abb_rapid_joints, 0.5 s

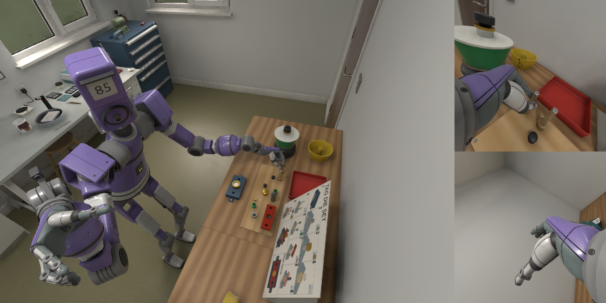R joints 82 43 23 131 22 -99 98, 410 -428 628, 97 20 16, 19 -98 8, 96, tips 15 -12 123, 21 106 124, 4 106 125, -13 107 122. L joints 45 16 6 80 10 -47 67, 672 328 57, 65 -43 -63, -55 -84 1, 1, tips 15 -34 124, 16 -56 126, 6 -44 72, -10 -41 63. Torso joints 467. Base. Camera 728 -493 1009, -28 63 -72, 94 34 -7
T_ROB_R: MoveAbsJ [82.2,42.5,22.8,131.1,21.7,-99.1,97.7], vmax, fine, tool0;
T_ROB_R: g_MoveTo 96.0;
T_ROB_R: Set_thumb [15.0,-12.0,123.1];
T_ROB_R: Set_index [21.1,105.6,124.2];
T_ROB_R: Set_middle [4.0,106.3,125.3];
T_ROB_R: Set_ring [-12.5,106.7,121.6];
T_ROB_L: MoveAbsJ [45.4,16.0,5.6,80.4,9.7,-46.6,67.5], vmax, fine, tool0;
T_ROB_L: g_MoveTo 1.5;
T_ROB_L: Set_thumb [15.1,-33.5,124.4];
T_ROB_L: Set_index [16.1,-56.1,125.7];
T_ROB_L: Set_middle [6.1,-43.9,71.6];
T_ROB_L: Set_ring [-10.1,-40.6,63.3];
Set_torso [467.5];
Set_base [0.0,0.0,0.0];

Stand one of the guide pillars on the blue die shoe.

T_ROB_R: MoveAbsJ [82.0,42.5,22.9,131.2,21.7,-99.1,97.7], vmax, fine, tool0;
T_ROB_L: MoveAbsJ [39.3,12.9,5.3,98.6,4.7,-58.3,71.6], vmax, fine, tool0;
T_ROB_L: g_MoveTo 0.0;
T_ROB_L: Set_thumb [16.3,-42.3,122.5];
T_ROB_L: Set_index [17.1,-49.3,123.4];
T_ROB_L: Set_middle [6.1,-44.0,66.4];
T_ROB_L: Set_ring [-10.0,-41.1,58.6];
Set_base [0.0,0.2,0.0];
